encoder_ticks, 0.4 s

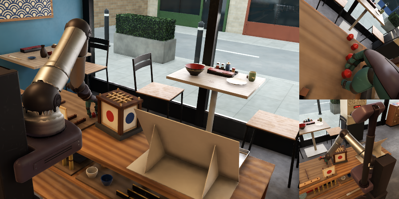R joints -24 61 15 90 -98 31 121, 573 280 870, 0 0 -100, 100 -7 0, 30, tips 15 24 125, 24 69 125, 6 69 125, -10 40 65, -21 40 57. Torso joints 788. Base. Camera -459 -744 1580, 77 50 -39, 56 -83 5
1779,2741,2216,3068,931,2404,3423,30,15,24,125,24,69,125,6,69,125,-10,40,65,-21,40,57,788,0,0,2048

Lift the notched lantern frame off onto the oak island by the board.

1817,2645,2260,3104,1035,2426,3301,39,15,19,125,24,74,125,6,73,125,-10,40,66,-22,40,59,788,0,0,2048
